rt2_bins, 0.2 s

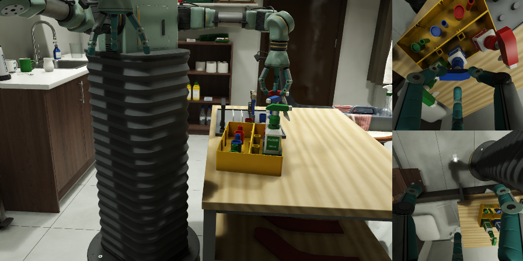R 339 -345 438, 0 0 -100, 0 100 0, 142, tips 0 -82 147, 71 41 147, -71 41 147. L 516 227 261, 0 0 -100, -43 90 0, 47, tips 0 32 146, 27 -16 146, -27 -16 146. Base. Camera 1130 -933 525, -62 72 -31, 75 66 1

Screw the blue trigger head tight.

0 128 128 128 128 128 128 0 128 128 128 128 128 128 128 128 128 128 128 119 128 128 129 173 128 126 128 127 129 128 129 129 128 128 128 128
